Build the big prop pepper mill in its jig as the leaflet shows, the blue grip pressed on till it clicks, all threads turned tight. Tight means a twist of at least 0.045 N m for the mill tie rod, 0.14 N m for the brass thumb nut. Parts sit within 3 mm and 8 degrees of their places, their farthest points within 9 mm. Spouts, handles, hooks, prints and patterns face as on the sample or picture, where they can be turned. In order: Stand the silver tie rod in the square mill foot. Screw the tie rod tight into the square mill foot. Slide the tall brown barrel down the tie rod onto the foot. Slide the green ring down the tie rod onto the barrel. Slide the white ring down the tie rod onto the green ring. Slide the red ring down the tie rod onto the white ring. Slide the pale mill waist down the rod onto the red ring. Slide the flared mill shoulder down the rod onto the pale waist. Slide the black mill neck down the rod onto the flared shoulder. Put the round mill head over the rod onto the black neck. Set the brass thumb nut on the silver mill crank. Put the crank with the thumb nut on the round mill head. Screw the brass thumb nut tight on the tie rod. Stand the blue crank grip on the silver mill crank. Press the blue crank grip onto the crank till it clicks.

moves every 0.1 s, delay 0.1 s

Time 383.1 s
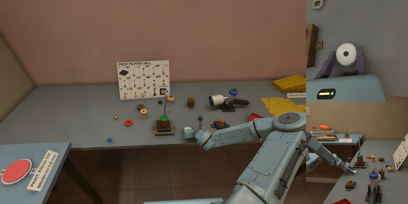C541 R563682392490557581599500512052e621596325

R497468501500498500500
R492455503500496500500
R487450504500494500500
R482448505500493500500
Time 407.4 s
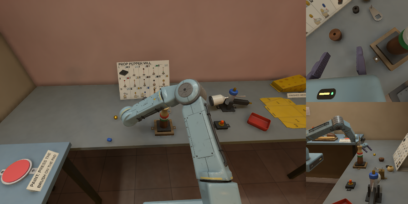C541 R487662412540559570588498452071e532587356

R482519541502512501500e466541506
R486517538502511501500e467541504
R490514532502509501500e474536501
R495513523501505500500
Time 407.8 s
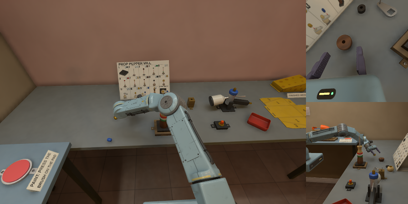C541 R480670427551558564578500438071e517604358

R500509515
hold
R501500502501500501500
hold
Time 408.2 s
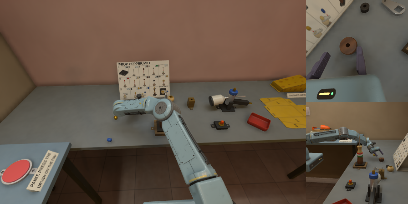C541 R480672431552557563577500437071e515609358

R501500501500500500500
hold
hold
hold
R504507504
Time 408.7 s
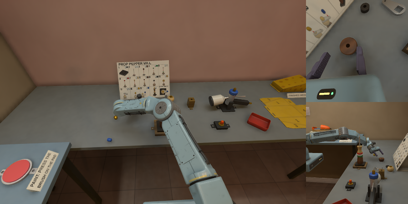C541 R480672431552557563577500437071e515609358

R508514508
R511518511
R510518512
R508516511
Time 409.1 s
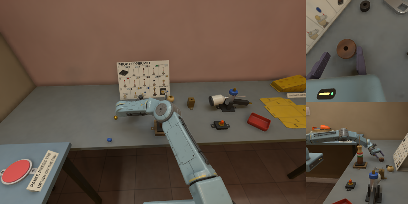C541 R484678435552557563577500436071e516614359

R505513510500499500460
R502506506500500500460
R500502502500500500460
R498499501500500500460
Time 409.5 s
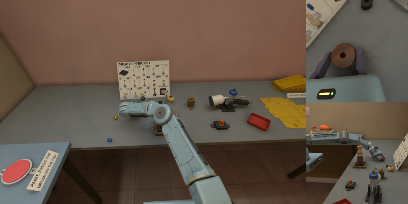C541 R486683438552557563577500436054e515618359

R499500500500500500490
R500500500500500500490
R500500500500500500490
hold
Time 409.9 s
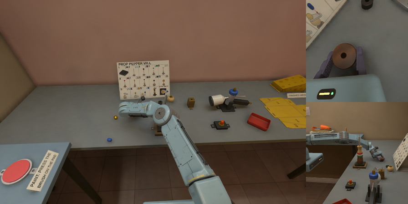C541 R486683438552557563577500436054e515618359

hold
hold
R501485498500498500500
R503469495500497500500e517473503
R508456490500494500500
